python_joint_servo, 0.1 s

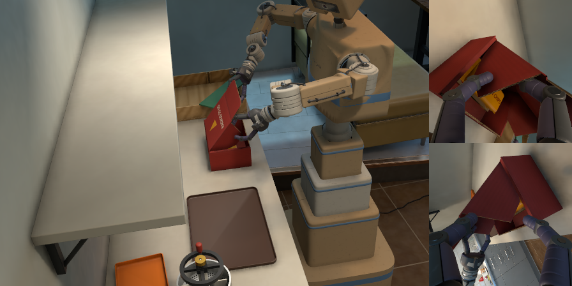R joints 80 64 -103 130 -12 -22 -89, 418 -147 994, 56 65 -51, -45 -27 -85, 67, tips 0 -42 146, 0 41 146. L joints 95 22 -112 128 -62 -66 -20, 452 108 983, 79 -26 -55, 46 -32 83, 26, tips 0 24 146, 0 -19 145. Torso joints 524. Base. Camera 624 1707 2049, -5 -82 -57, -99 12 -9
right.servo_j([1.403, 1.112, -1.804, 2.272, -0.205, -0.383, -1.557])
right.gripper.move(0.067)
right.move_thumb(0.000, -0.042, 0.146)
right.move_index(0.000, 0.041, 0.146)
left.servo_j([1.663, 0.392, -1.952, 2.241, -1.081, -1.147, -0.354])
left.gripper.move(0.026)
left.move_thumb(0.000, 0.024, 0.146)
left.move_index(0.000, -0.019, 0.145)
torso.move(0.524)
base.move(0.000, 0.000, 0.000)

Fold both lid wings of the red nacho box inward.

right.servo_j([1.422, 1.112, -1.785, 2.175, -0.247, -0.191, -1.410])
right.gripper.move(0.076)
right.move_thumb(0.000, -0.046, 0.146)
right.move_index(0.000, 0.045, 0.146)
left.servo_j([1.662, 0.398, -1.953, 2.238, -1.064, -1.139, -0.371])
left.gripper.move(0.011)
left.move_thumb(0.000, 0.018, 0.145)
left.move_index(0.000, -0.016, 0.145)
